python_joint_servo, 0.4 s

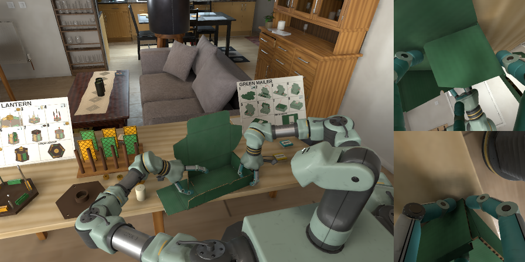R joints 99 22 -110 90 -104 89 92, 512 -95 820, -7 1 -100, -58 81 5, 14, tips 0 -14 145, 18 9 145, -6 10 144. L joints 66 51 -69 93 -80 63 20, 545 142 859, 14 -80 -58, 98 19 -3, 111, tips 0 63 146, 55 -32 147, -55 -32 147. Torso joints 263. Base. Camera -199 310 1605, 81 -19 -56, -22 -98 1
right.servo_j([1.722, 0.393, -1.913, 1.576, -1.817, 1.551, 1.611])
right.gripper.move(0.014)
right.move_thumb(0.000, -0.014, 0.145)
right.move_index(0.018, 0.009, 0.145)
right.move_middle(-0.006, 0.010, 0.144)
left.servo_j([1.152, 0.888, -1.210, 1.616, -1.401, 1.107, 0.351])
left.gripper.move(0.111)
left.move_thumb(0.000, 0.063, 0.146)
left.move_index(0.055, -0.032, 0.147)
left.move_middle(-0.055, -0.032, 0.147)
torso.move(0.263)
base.move(0.000, 0.000, 0.000)

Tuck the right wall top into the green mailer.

right.servo_j([1.724, 0.388, -1.912, 1.562, -1.813, 1.555, 1.599])
right.gripper.move(0.000)
right.move_index(0.014, 0.007, 0.144)
right.move_middle(-0.006, 0.008, 0.144)
left.servo_j([1.120, 0.887, -1.203, 1.619, -1.396, 1.073, 0.323])
left.gripper.move(0.128)
left.move_thumb(0.000, 0.059, 0.147)
left.move_index(0.086, -0.035, 0.139)
